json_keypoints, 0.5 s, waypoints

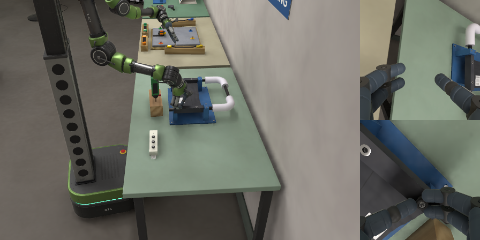R 486 -330 88, 1 1 -100, -76 -64 -2, 7, tips 0 -12 129, 12 11 130, -12 11 130. L 610 325 209, 38 -49 -79, -15 -87 47, 41, tips 0 30 145, 12 -29 146, -12 -29 146. Base. Camera 151 -1790 1049, 18 80 -57, 97 -23 -1
{"right": {"points": [483.8, -331.5, 208.4, 495.7, -321.8, 88.6, 475.5, -338.9, 88.2], "thumb": [0.0, -12.4, 128.7], "index": [11.5, 10.9, 130.1], "middle": [-11.5, 11.5, 130.4]}, "left": {"points": [564.1, 383.2, 303.3, 605.2, 297.9, 223.5, 614.1, 351.4, 194.6], "thumb": [0.0, 29.7, 145.0], "index": [11.5, -28.8, 146.4], "middle": [-11.5, -28.7, 146.4]}, "base": [0.0, 0.0, 0.000]}

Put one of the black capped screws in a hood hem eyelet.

{"right": {"points": [483.5, -331.4, 208.5, 497.9, -319.6, 88.8, 472.6, -341.0, 88.2], "thumb": [0.0, -16.6, 128.7], "index": [11.5, 15.0, 130.1], "middle": [-11.5, 15.5, 130.5]}, "left": {"points": [563.9, 383.3, 303.5, 605.0, 297.9, 223.7, 614.0, 351.6, 194.7], "thumb": [0.0, 29.8, 144.9], "index": [11.5, -28.9, 146.3], "middle": [-11.5, -28.8, 146.3]}, "base": [0.0, 0.1, 0.000]}
